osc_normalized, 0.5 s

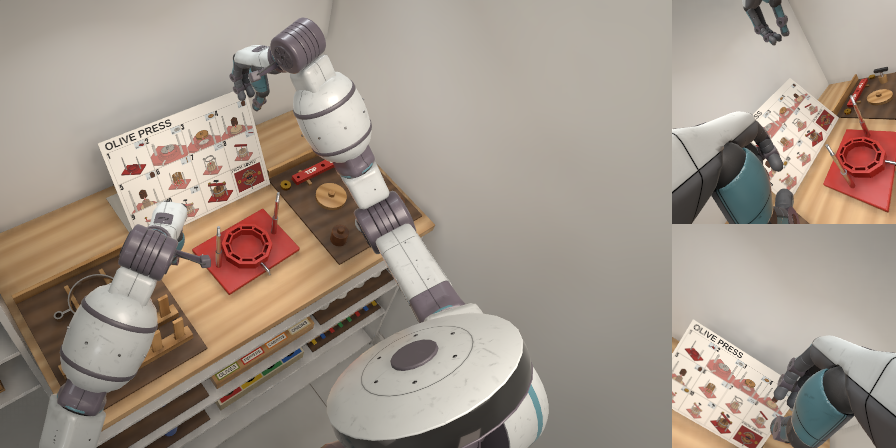R 809 -275 442, 0 0 -100, 100 0 0, 22, tips 21 37 153, 33 79 154, 9 79 155. L 653 16 278, 15 -10 -98, -81 56 -18, 14, tips 24 -34 134, 26 -83 135, 8 -54 93. Base. Camera -49 335 1430, 38 -45 -80, -61 -78 15

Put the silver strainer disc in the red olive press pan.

[0.000, 0.000, 0.000, 0.000, 0.000, 0.000, 0.62, 0.000, 0.000, 0.000, 0.000, 0.000, 0.000, 0.000, 0.000, 0.000, 0.000, 0.000, 0.000, 0.000, 0.000, 0.000, 0.75, 0.000, 0.000, 0.000, 0.000, 0.000, 0.000, 0.000, 0.000, 0.000, 0.002, 0.121, -0.013]
